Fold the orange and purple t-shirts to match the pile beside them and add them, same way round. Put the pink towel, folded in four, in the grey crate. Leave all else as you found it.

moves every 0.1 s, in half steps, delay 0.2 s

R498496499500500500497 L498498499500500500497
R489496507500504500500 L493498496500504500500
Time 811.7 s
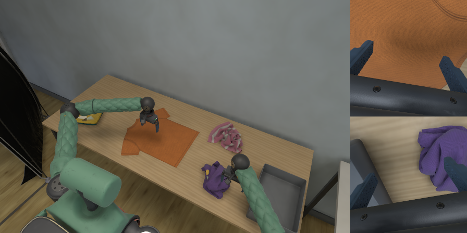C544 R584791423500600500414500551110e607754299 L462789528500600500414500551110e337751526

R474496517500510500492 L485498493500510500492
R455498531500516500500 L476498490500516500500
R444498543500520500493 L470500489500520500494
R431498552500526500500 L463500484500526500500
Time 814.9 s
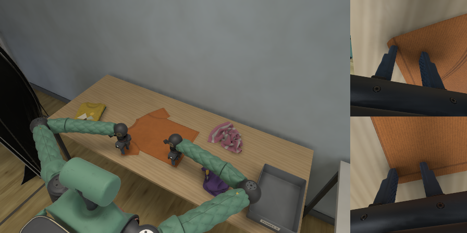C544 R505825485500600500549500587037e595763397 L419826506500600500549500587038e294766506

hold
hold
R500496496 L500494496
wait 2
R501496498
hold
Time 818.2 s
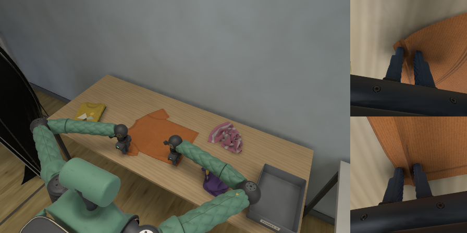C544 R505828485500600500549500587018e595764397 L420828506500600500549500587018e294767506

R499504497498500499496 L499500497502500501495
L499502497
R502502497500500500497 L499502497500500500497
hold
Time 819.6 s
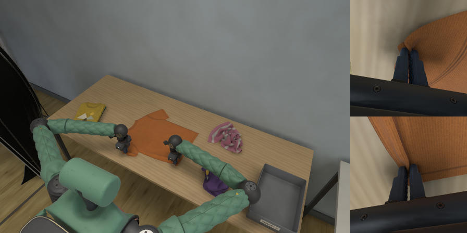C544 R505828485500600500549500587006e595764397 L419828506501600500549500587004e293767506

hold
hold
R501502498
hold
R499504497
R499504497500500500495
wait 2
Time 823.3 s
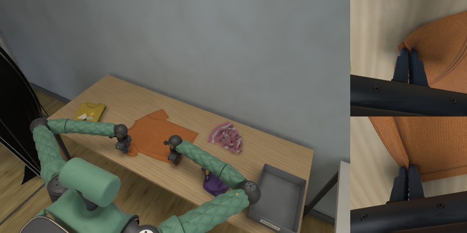C544 R505828485500600500548500587004e595764397 L419828506501600500549500587004e293767506

hold
R501502498
hold
R499504497
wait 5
R501498498499500502500 L501490498
R501494498 L503476499499500502500
R503488499498500503500 L505462503
R503480499496500502500 L508450507498498503500
R503476502493500503500 L510442515495498504500
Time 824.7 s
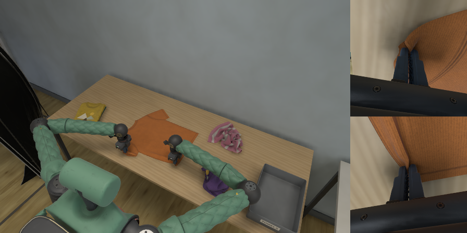C544 R505828485500600500548500587004e595764397 L420826507500600499549500587004e294766506

R504476505492500505500 L514440520492500505500
R506478506490500505500 L517446526490500505500
R506480509489500507500 L520450533489500507500e538486526
R508484510489500507500 L522456537488500509500e543484529
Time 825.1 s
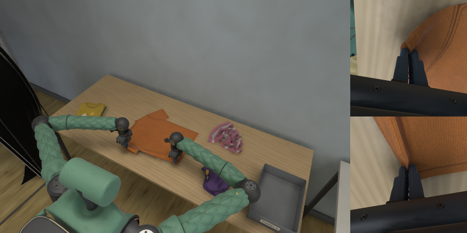C544 R506824486497600495548505587004e595763398 L421816510498600496548505588004e297764508

R510486511486500508500 L523460540486500508500
R508490510483500509500 L526466542486500508500
R506486513485500510500 L527468544486500508500
R507490511485500510500 L527476544485500510500
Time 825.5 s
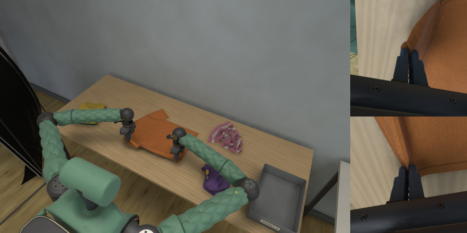C544 R508821488492599486548516587004e594763400 L426807518492599486548516587004e305760513

R509490512483500509500 L528482547484500511500
R511494513483500509500 L529490548483500509500
R510496515483500509500 L529494548483500509500e567486529
R509496512483500509500 L528498550482500510500
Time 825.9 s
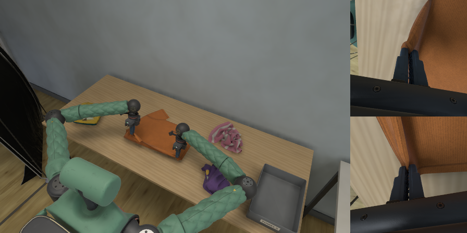C544 R509819492486596475546529584004e592764403 L431802528486596475546529584004e315759519

R509496512483500509500e486510519 L529494548485500510500e570464524
R509500512484500511500 L528500547485500510500e571454522
R509498512482500510500 L529498548485500510500e575446519
R509500512483500509500e479510531 L528508547485500510500e584454520
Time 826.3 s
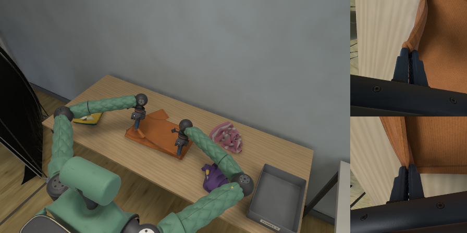C544 R511819495479591463544542579004e589765407 L438802539479590462544543579004e328755523

R509504512483500509500e479500531 L526516546486500508500e587456518
R509502512485500510500e476496532 L526522546486500508500e587474515
R507504511486500508500e477498530 L526524542486500508500e589486514
R507506511487500506500e476500532 L525530541486500508500e592496514
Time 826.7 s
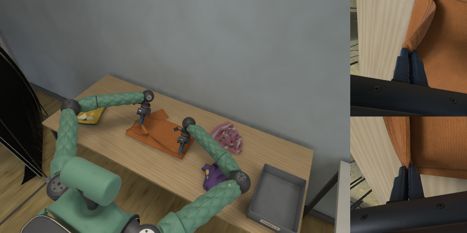C544 R513819498473583452540555573004e586765412 L443804549473584452540555573004e341743526

R506508509487500506500e476500532 L522532537489500507500e588514513
R506508509489500507500e478500529 L520540533489500507500e583536513
R506506509489500507500e478500529 L517544529491500506500e579546513
R504506505492500505500e479500527 L513540522492500505500e568542508
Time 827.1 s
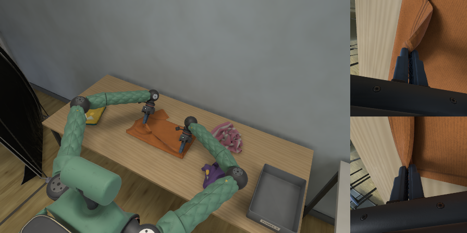C544 R514821501469576444537564567004e583763416 L448810559469577444537564567004e356741529

R503504502493500503500e480496525 L510536515495500504500e560538506
R503502499e482494522 L506528509496500502500e549536504
R502500501497500501500e483494520 L505522503e542532504
Re483498516 L502510501e536518503
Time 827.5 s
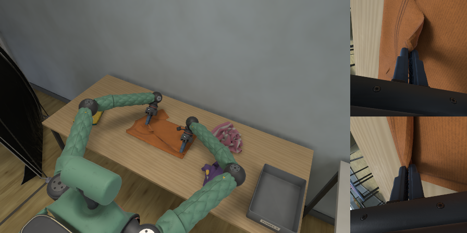C544 R515823503466571439534570562004e580761420 L451819564466571439534570563004e366747530

Le529512501
hold
hold
hold
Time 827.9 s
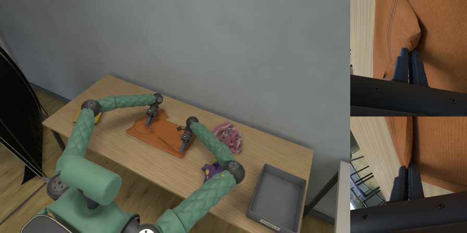C544 R516823503466570438534571561004e579759421 L452823565466571438534571562004e369749530

hold
L499498497
hold
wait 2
R500494496 L499488495
